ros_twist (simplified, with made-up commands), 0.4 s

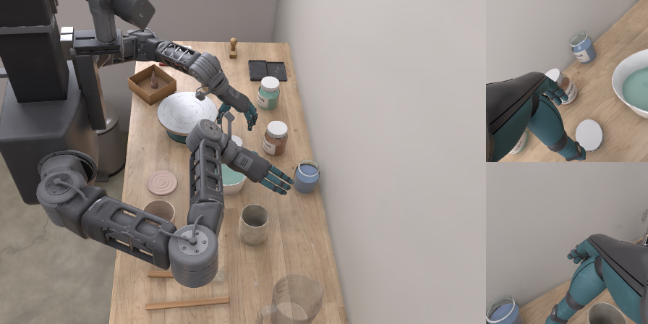R 550 -140 214, 64 17 -75, 50 -83 23, 96, tips 15 -12 123, 21 106 124, 4 106 125, -13 107 122. L 498 154 109, 0 1 -100, -95 31 1, 84, tips 15 3 124, 21 -96 126, 4 -96 125, -13 -97 121. Base. Camera 252 -934 1249, 16 62 -77, 98 -17 7

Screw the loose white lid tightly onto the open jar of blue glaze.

right_twist: {linear: {x: 0.000, y: 0.000, z: 0.000}, angular: {x: 0.00, y: 0.00, z: 0.00}}
right_gripper: {position: 0.096}
right_thumb: {thumb_x: 0.000, thumb_y: 0.000, thumb_z: 0.000}
right_index: {index_x: 0.000, index_y: 0.000, index_z: 0.000}
right_middle: {middle_x: 0.000, middle_y: 0.000, middle_z: 0.000}
right_ring: {ring_x: 0.000, ring_y: 0.000, ring_z: 0.000}
left_twist: {linear: {x: 0.001, y: -0.005, z: -0.079}, angular: {x: 0.01, y: -0.01, z: 0.46}}
left_gripper: {position: 0.084}
left_thumb: {thumb_x: 0.000, thumb_y: 0.000, thumb_z: 0.000}
left_index: {index_x: 0.000, index_y: 0.000, index_z: 0.000}
left_middle: {middle_x: 0.000, middle_y: 0.000, middle_z: 0.000}
left_ring: {ring_x: 0.000, ring_y: 0.000, ring_z: 0.000}
cmd_vel: {linear: {x: 0.000, y: 0.000}, angular: {z: 0.000}}
